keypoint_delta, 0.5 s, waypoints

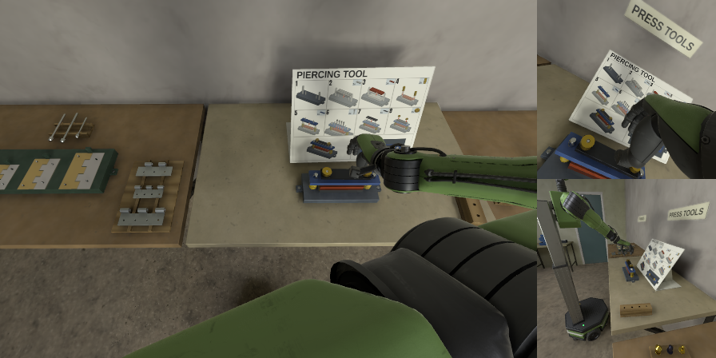R 236 568 399, -8 98 20, 8 -20 98, 40, tips 15 19 124, 23 74 125, 6 74 125, -10 40 66. Base. Camera 762, 0 86 51, 100 0 0

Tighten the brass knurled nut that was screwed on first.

R436492538541494448497517455t500500500i501500499m500501501r500500500 B500500500
